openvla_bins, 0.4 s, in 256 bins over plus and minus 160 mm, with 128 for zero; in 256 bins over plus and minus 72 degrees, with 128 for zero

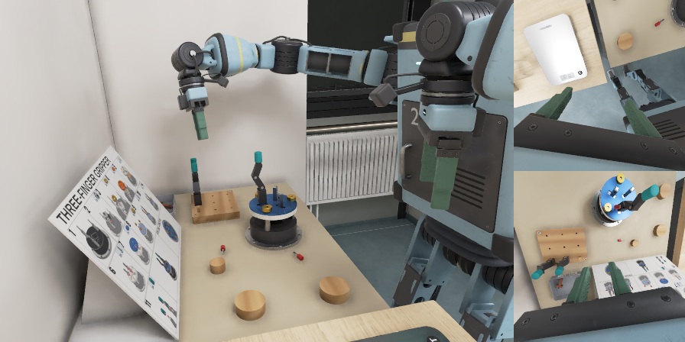R -150 -98 917, 18 98 12, 33 6 -94, 34. L 258 21 487, 4 94 33, 30 -32 90, 94. Base. Camera 473, -4 -94 -33

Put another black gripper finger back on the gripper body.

91 131 168 128 62 122 79 128 128 128 128 128 128 219 128 128 128
